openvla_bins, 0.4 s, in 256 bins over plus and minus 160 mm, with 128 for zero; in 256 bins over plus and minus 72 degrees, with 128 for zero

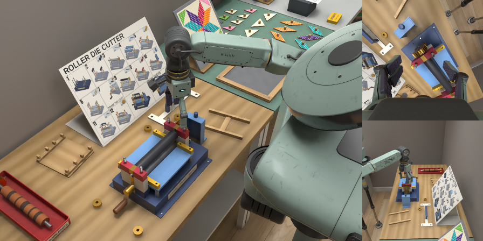R -10 -23 1224, 0 73 69, 30 66 -69, 94. Base. Camera 1022, 1 -73 -68

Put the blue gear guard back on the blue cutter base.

144 105 136 128 185 183 201 128 128 128
